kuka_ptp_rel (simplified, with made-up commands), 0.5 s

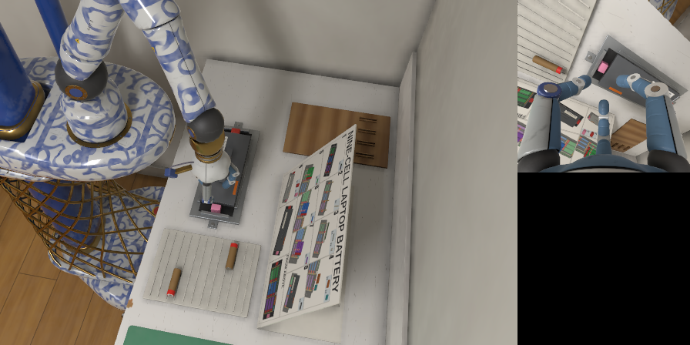R joints -7 21 -30 133 22 30 -130, 370 -111 123, 1 1 -100, 0 100 1, 44, tips 0 -29 147, 26 15 147, -26 15 147. Torso joints 573. Base. Camera 566 -728 1213, -8 53 -85, 99 17 2

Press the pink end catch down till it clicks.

PTP_REL {A1 -2.97, A2 -0.41, A3 -3.25, A4 -0.15, A5 0.72, A6 1.27, A7 -0.66}
GRIP(44.0)
